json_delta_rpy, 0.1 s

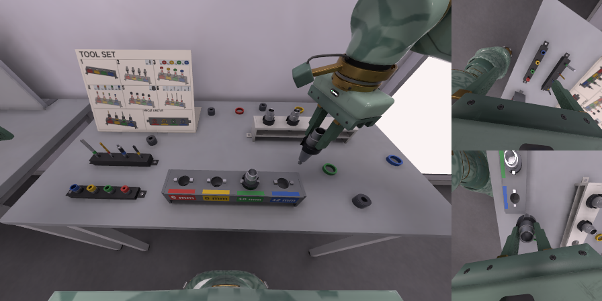R 403 -198 1073, 1 0 -100, 97 23 1, 30. L 313 401 1113, 0 1 -100, 98 19 0, 110. Base. Head 0 50. Camera 170 0 1304, 64 0 -76, 0 -100 0

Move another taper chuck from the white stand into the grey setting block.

{"right": {"position": {"x": -11.1, "y": 12.7, "z": -3.8}, "grip": 0.18}}
